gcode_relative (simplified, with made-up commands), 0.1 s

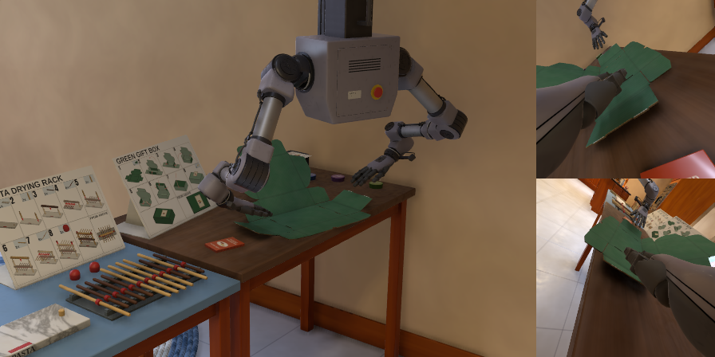R 280 -377 842, 0 18 -98, 0 98 18, 28, tips 56 104 74, 30 143 97, 5 150 106, -20 145 97, -44 122 86. L 202 253 823, 2 -17 -99, -14 98 -17, 29, tips 56 -104 74, 30 -143 97, 5 -153 102, -20 -145 97, -45 -123 84. Base. Camera -1866 1445 1707, 82 -50 -28, -53 -85 0

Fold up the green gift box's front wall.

T1 G91 G1 X2.4 Y-16.5 Z-7.4 A-0.8 B-0.1 C-0.7 S28.4
T2 G91 G1 X-0.9 Y8.7 Z-10.0 A0.3 B0.0 C0.0 S29.4
